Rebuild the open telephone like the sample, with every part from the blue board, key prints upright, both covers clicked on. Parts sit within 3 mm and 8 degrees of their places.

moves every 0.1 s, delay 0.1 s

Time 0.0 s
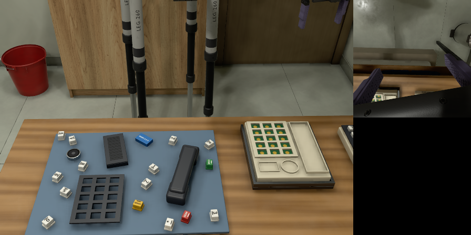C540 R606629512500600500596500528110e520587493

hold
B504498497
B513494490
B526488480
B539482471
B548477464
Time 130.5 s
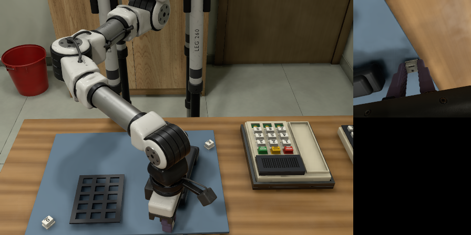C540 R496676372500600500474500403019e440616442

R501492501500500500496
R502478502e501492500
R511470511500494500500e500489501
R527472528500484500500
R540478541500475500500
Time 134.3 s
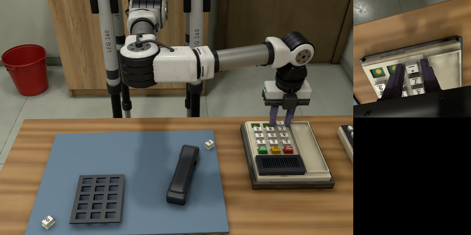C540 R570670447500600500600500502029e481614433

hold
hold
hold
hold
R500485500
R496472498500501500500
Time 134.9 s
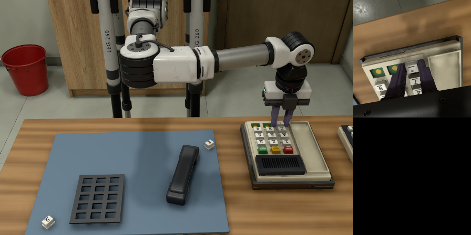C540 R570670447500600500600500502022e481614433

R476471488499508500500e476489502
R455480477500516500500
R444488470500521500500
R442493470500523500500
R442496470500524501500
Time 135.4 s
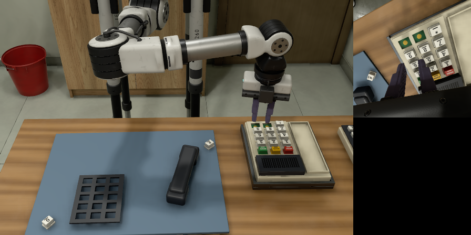C540 R551659437500600499598500479022e464609435

R442498470501525501500
R442499470500526500500
R441499470500526500500
R441499469500527501500
R441500469500528501500
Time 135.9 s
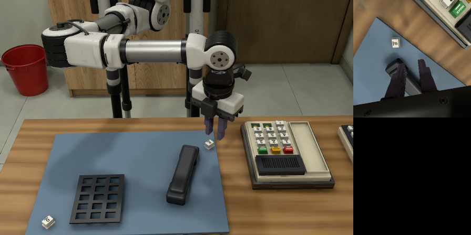C540 R520657421500600500577500437022e436609445

R442501470500528500500
R442502470500528500500
R441502470500528501500
R441503470500528501500
R442503470500528500500e482505517
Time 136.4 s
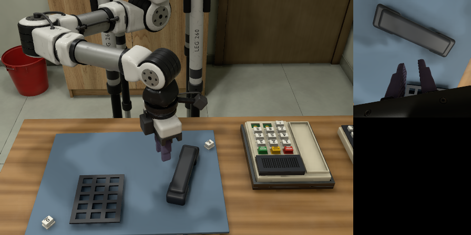C540 R489658405500600500536500407022e419609458

R442504469500528500500
R442505469500527501500
R442505470499527501500
R442506470499526501500
R442508470500525500500
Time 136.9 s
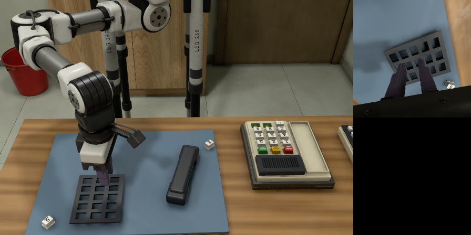C540 R459660389500600500486500401022e412610465

R442511470500524500500
R445513472499523501500
R456516477499522501500
R470516484499519501500
R486511491500512501500
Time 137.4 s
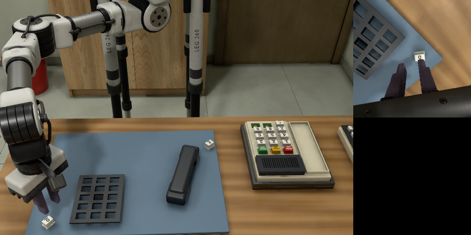C540 R431667376500600501446501416022e412613464

hold
hold
R501500500
R500501500499500500510
R502507498
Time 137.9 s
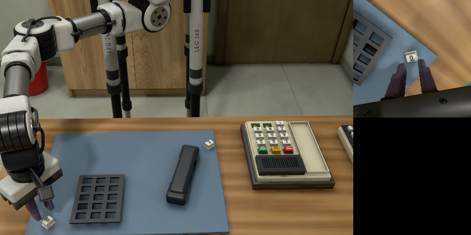C540 R429669374499600501440500420022e413614463

R504513497
R504517497
R502517499
R501511500
R500504500
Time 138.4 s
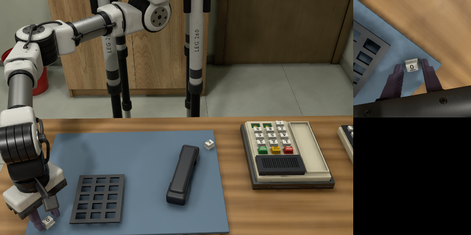C540 R431676374499600500440500420032e413618462

hold
hold
R500500500500499500483
hold
hold
hold
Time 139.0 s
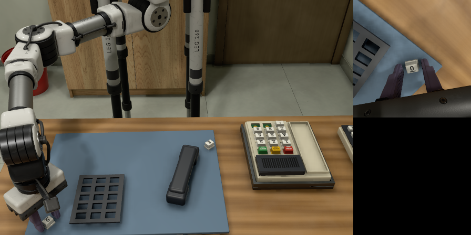C540 R430676374499600500441500419026e413618462

hold
hold
R501493501500500500496
R503480502
R515473508500502500500
R534476519500505500500
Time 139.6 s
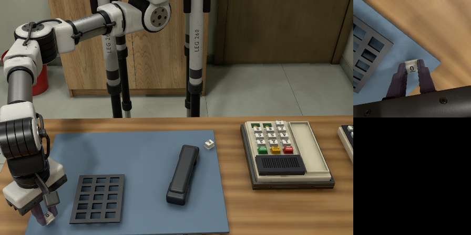C540 R431671374499600500440499420019e413616462

R548483526501508500500
R553488529501509499500e496496505
R555491530501510499500
R554492531500510499500
R555493531500510500500
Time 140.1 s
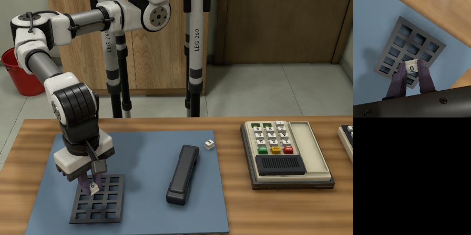C540 R457663388499600500429499430019e411611465

R555494530501511500500
R555495530501511499500
R555495530501511499500
R555495531500511499500
R555496531500512500500
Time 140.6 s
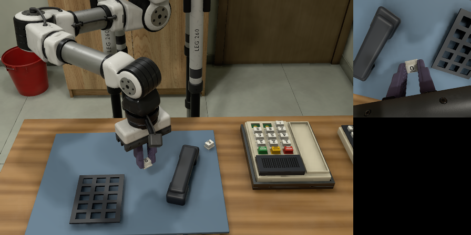C540 R486660404499600500417499445019e415607462

R555497530501512500500
R555497530501512500500
R554498530500511499500
R554498531500511499500e533494479
R554499531500511499500e538496478
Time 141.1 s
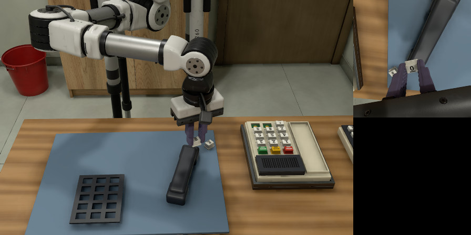C540 R514659420499600500407499464019e428602452

R555500530500511500500
R555500530500511500500
R554501530500511500500
R554504530500510499500
R554506530500510499500
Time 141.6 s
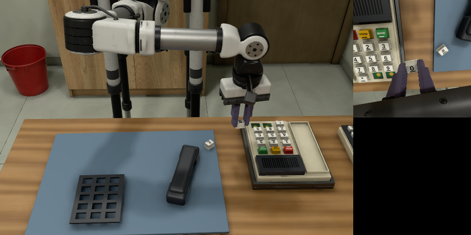C540 R543659436499600499401499483019e451598441

R547509527500509499500
R535512520500509500500
R520511511500507500500
R508506504
hold
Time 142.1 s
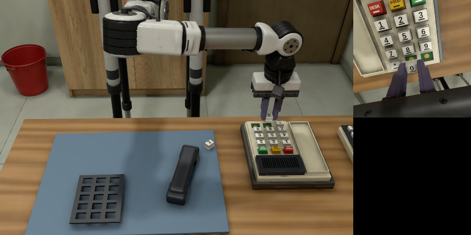C540 R562664447499600499400499498019e473597437

R500500500
hold
R500503500
R500509500
R500513500
R500511500
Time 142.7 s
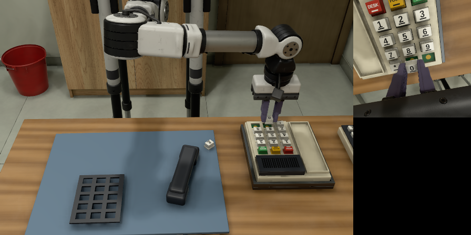C540 R562667447499600499400499498019e473598437

R499508500
R499507500
R500505500
hold
hold
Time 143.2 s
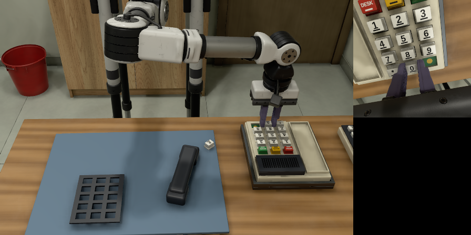C540 R561670447499600499400499498019e473600436

R500501500500500500510
R500501500500500500503
hold
hold
hold
hold
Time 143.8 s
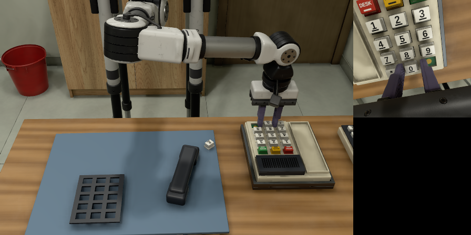C540 R561670447499600499400499498024e473600436

hold
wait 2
R500486500
R495474499500498499500
R476479493500491500500
R455493487501483500500e453505506
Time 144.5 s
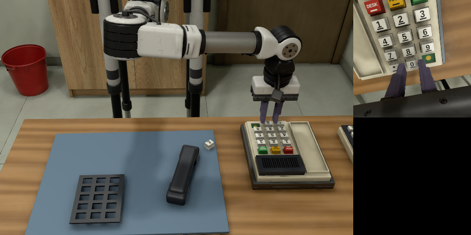C540 R561665446500600499400500496022e472597437

R445503484501477500500e443512509
R443506484501475500500e443514513
R445508485500474500500
R447510485500474500500
R457512488500476501500
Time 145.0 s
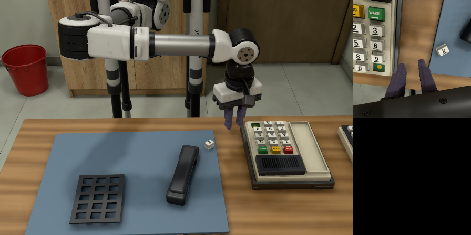C540 R534665439500600500409500458022e444602443

R469511491500479501500
R484507496500487500500
R495502499500495500500
R500500500
hold
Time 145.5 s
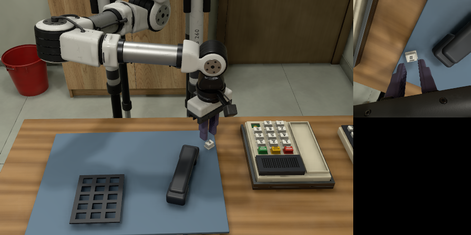C540 R520669435500600500425500433022e431606448

R500501499500500500510
R502506497
R504512496
R503516497
R501517499
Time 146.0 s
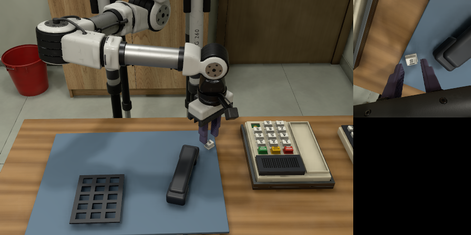C540 R521672434500600500426500433032e432608448

R500511500
hold
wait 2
R500500500500500500483
hold
hold
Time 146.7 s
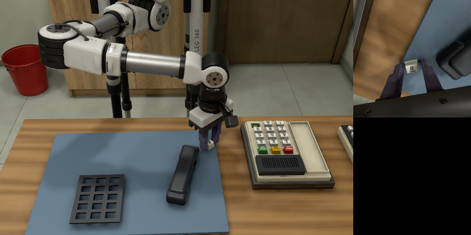C540 R522676434500600500426500433032e433610447

hold
hold
hold
R500492500500500500496
R501478500
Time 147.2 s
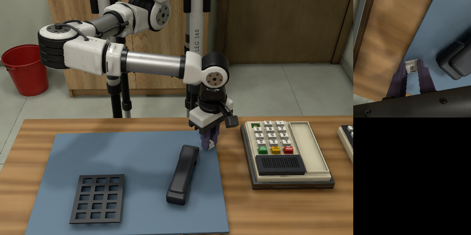C540 R522676434500600501426500433019e433610447

R514472505500507500500
R537477514500518500500
R554484521500528501500
R560489524500533501500e559485479
R554493522500534500500
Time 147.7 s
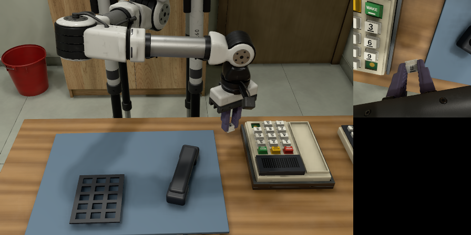C540 R538665440499600500409499458019e445602442

R542498517499533499500
R527501510500525499500
R512501504500512500500
R503500501
hold
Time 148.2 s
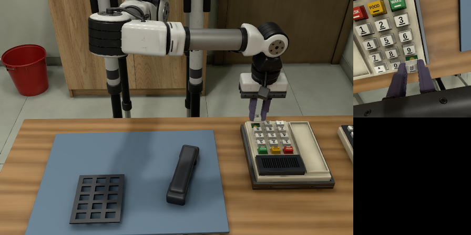C540 R554664446499600500400499498019e465597438

hold
R500506500
R500512501
R500513501
R500510500
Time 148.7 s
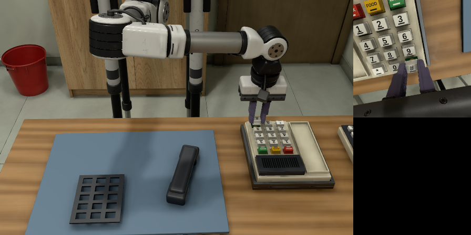C540 R554667447499600500400499497019e465598437

R500507499
R500506500
hold
hold
hold
R500501500500500500510
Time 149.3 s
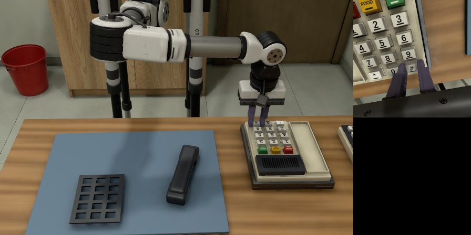C540 R554670447499600499400499497019e465600437

R500501500500500500503
hold
hold
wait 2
R500498500
R500489500
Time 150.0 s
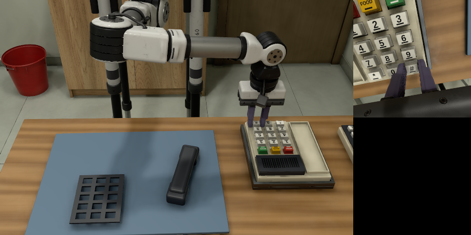C540 R554670447499600500400499497022e465600437

R500481500
R500485500
hold
hold
hold
R490495494500500500540
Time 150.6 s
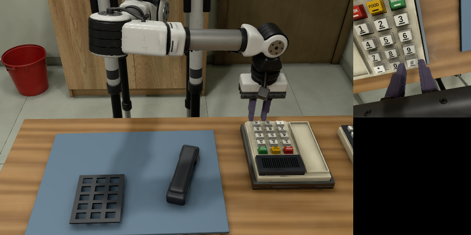C540 R554665447499600499400499497022e465597438

R478491487500500500540
R464491479500500499540
R454494473500500500540
R448496469500499500540e451506517
R447497469500499500540e453508519
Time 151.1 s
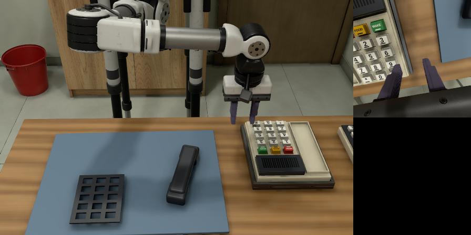C540 R540662439500600499400500497045e450596442

R447499469500500500540
R448499469500500501540
R448500469500500501540
R448501469500500500534
R447502469
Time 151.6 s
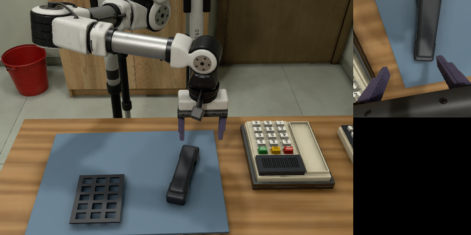C540 R512661422500600500400500496091e428600453

R447503469
R447503469
R448504469
R448505469
R448506469
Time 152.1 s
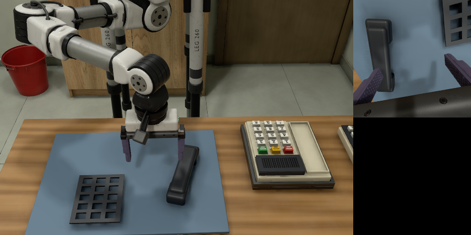C540 R485662406500600500400500496110e415604463

R448508469
R450510471
R460513477e496514501
R473513484e497512501
R487509492500499501500
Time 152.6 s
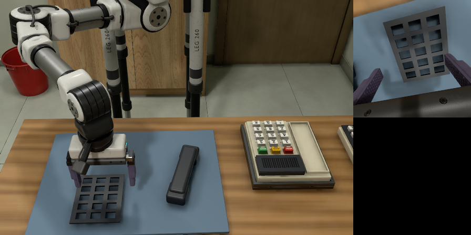C540 R459667391500600501400500497110e410609467

hold
hold
hold
R501504500
R501507500
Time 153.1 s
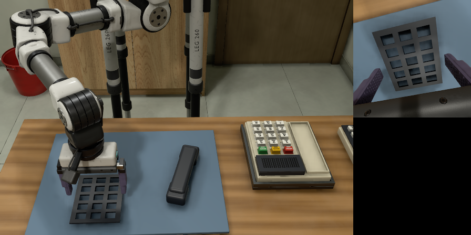C540 R455669389499600501400499496110e410610466

R500508500
R500508500
R500509500
R500510500
R500507500
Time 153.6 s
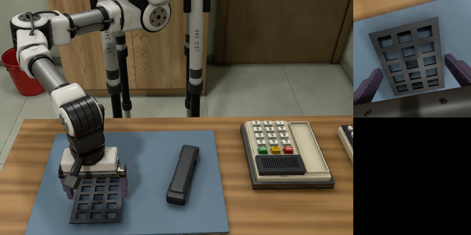C540 R456673389499600501400499496110e410612466

hold
hold
hold
R500500500500500500490
hold
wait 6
